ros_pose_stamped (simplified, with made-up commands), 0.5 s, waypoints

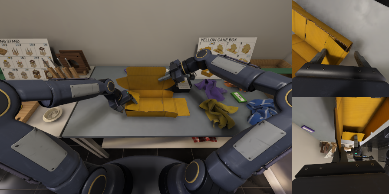R 515 -83 194, 13 79 -60, -98 0 -21, 2. L 421 103 55, 18 -34 -92, -36 85 -38, 93. Base. Head 0 50. Camera 49 0 592, 64 0 -77, 0 -100 0
right_pose: {position: {x: 0.5150, y: -0.0833, z: 0.1936}, orientation: {x: -0.663, y: 0.601, z: 0.241, w: 0.375}}
right_gripper: {position: 0.0024}
left_pose: {position: {x: 0.4214, y: 0.1030, z: 0.0549}, orientation: {x: -0.200, y: 0.960, z: -0.188, w: 0.053}}
left_gripper: {position: 0.0928}
base: {forward: 0.0000, left: 0.0000, turn_left: 0.000}
head: {pan: -0.002, tilt: 0.873}

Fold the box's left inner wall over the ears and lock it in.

right_pose: {position: {x: 0.5141, y: -0.0839, z: 0.1912}, orientation: {x: -0.664, y: 0.602, z: 0.246, w: 0.369}}
right_gripper: {position: 0.0000}
left_pose: {position: {x: 0.4521, y: 0.0991, z: 0.0631}, orientation: {x: -0.052, y: 0.982, z: -0.135, w: 0.120}}
left_gripper: {position: 0.0493}
base: {forward: -0.0001, left: 0.0000, turn_left: 0.000}
